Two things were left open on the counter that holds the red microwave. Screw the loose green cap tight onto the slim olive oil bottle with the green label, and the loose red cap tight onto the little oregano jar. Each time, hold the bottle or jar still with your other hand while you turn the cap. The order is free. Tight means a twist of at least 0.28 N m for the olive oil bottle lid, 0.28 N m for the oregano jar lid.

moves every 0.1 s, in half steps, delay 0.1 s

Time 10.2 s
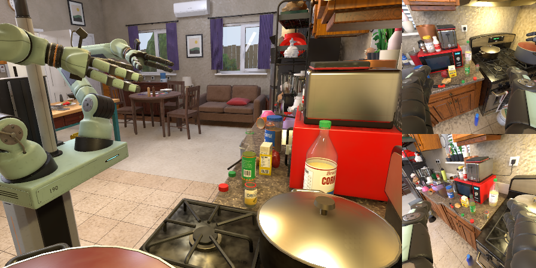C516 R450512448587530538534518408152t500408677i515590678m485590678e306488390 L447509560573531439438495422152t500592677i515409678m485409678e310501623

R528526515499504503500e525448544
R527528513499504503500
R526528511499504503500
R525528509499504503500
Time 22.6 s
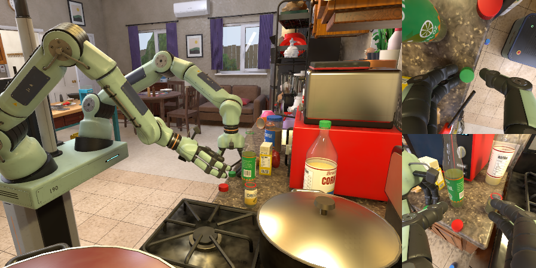C516 R516594473586550506507500400087t500444677i515554678m485554678e408489443 L528619512500600500400500502041t500532676i515469678m485469678e461507551

Lt500496500i500504500m500504500
Lt500496500i500505500m500505500
L502498499t500495500
Lt500495499i500504499m500504499
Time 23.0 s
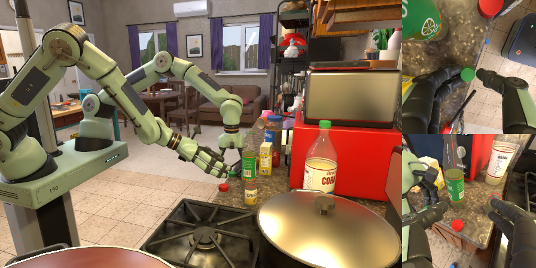C516 R516594473586550506507500400087t500444677i515554678m485554678e408489443 L529619512500600500400500502027t500526676i515477678m485477678e461507551

Lt500488496i500510497m500510497
Lt500484494i500513496m500513496
Lt500487495i500511497m500511497
hold
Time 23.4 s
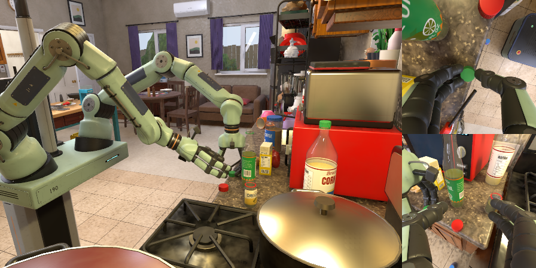C516 R516594473586550506507500400087t500444677i515554678m485554678e408489443 L529618512500600500400500502021t500522676i515480677m485479677e461507551

Lt500490496i500508497m500509497
Lt500491497i500507498m500508498
Lt500492498
Lt500493498i500506498m500507498
L500494500m500506498
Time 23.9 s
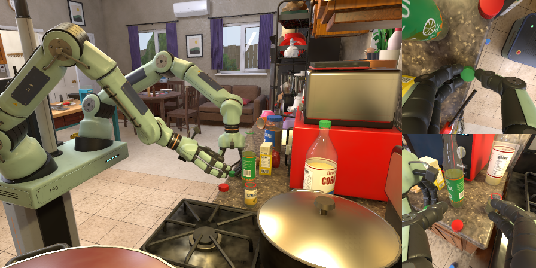C516 R516594473586550506507500400087t500444677i515554678m485554678e408489443 L529618512500600500400500502021t500523676i515479678m485479678e461507551

L498486501500498500500t500494498i500504499m500505498
L497474503500492500500
R501498502 L494462507500482500500t500495498
R502500506 L489446511500464500500i500504499m500504499
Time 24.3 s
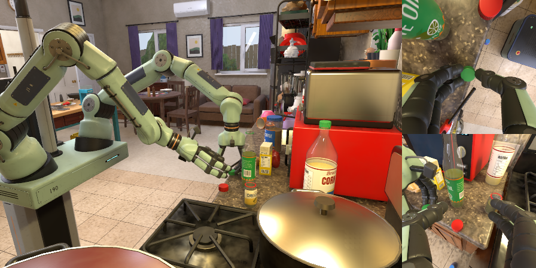C516 R516594473586550506507500400087t500444677i515554678m485554678e408489443 L529616512500600500400500500022t500523676i515479678m485479678e460505551

R506500510 L485434515500446500500
R509500516 L481424521500430500500t500494498m500505499
R510500520 L478420526501420502500t500493498i500505498m500506498
R511502521 L477418527501414502500
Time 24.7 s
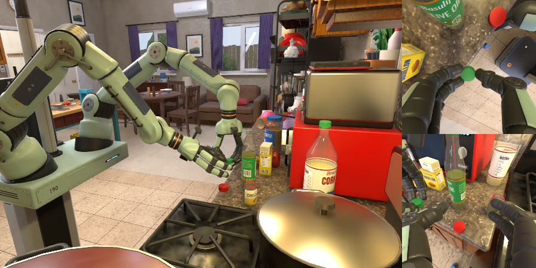C516 R517594475586550506507500400087t500444677i515554678m485554678e409490445 L526602516501600500407501463022t500523676i515479678m485479678e454495552

R514502522 L479420522501414502500
R514502522 L486422508500414500500
R514502522 L492424492501412502500
R515500522 L501428471501412502500
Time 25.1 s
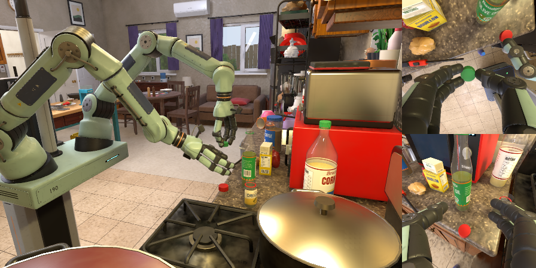C516 R520595480586550506507500400087t500444677i515554678m485554678e410491449 L522585520501600499447500415022t500523676i515479678m485479678e445484553

R514502522 L509432455501412502500
R512504519 L514434444501414502500
R512504512 L517436441502414499500
R512506508 L519436440502412499500
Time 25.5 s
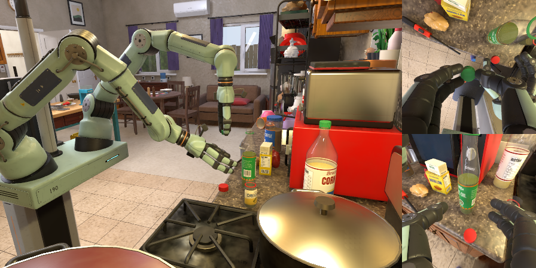C516 R523595484586550506507500400087t500444677i515554678m485554678e412493453 L523570512500600499510499401022t500523676i515479678m485479678e442484544

R513506505 L517436441500414500500
R510506502 L516444446500424500500
R509504501 L514454455500436500500
R506504500 L510466466500452500500
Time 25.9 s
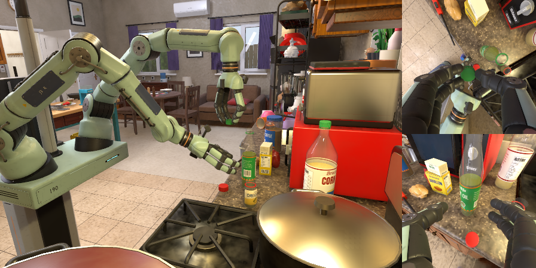C516 R525597486586550506507500400087t500444677i515554678m485554678e414494454 L527556500500600500566500425022t500523676i515479678m485479678e444490532

L506478478500470500500
L503492492500486500500
R501500502 L502498499
hold
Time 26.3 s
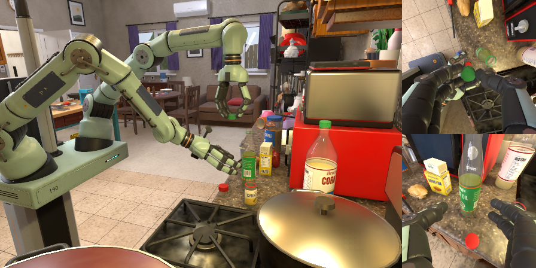C516 R526597486586550506507500400087t500444677i515554678m485554678e414495454 L528551494500600500583500444022t500523676i515479677m485479678e447497527

R500500500
Rt500502500i500498500m500498500
R502500499t500505500i500495500m500495500
R509502501
R516504502t500505500i500495500m500495500
